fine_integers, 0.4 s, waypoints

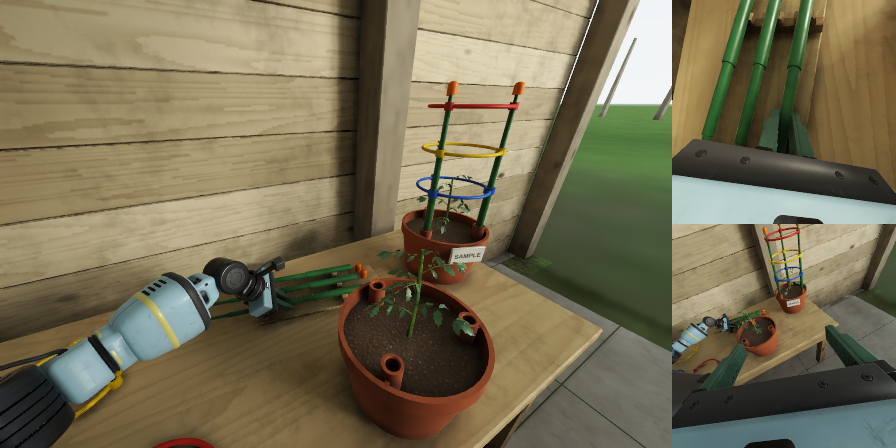R 235 -396 1202, 88 21 -43, 24 -97 2, 110. L 738 193 693, 46 -43 -78, -88 -37 -31, 15. Base. Head 6 26. Camera 251 9 1183, 89 9 -44, 10 -100 0
23524,-39560,120184,-25447,-3215,-16127,11000,73821,19275,69349,23237,-17250,10144,1459,0,0,0,994,4602

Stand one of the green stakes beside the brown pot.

23522,-39562,120185,-25446,-3214,-16128,11000,74552,17676,81938,22111,-22991,9202,0,3,-3,-4,988,4606
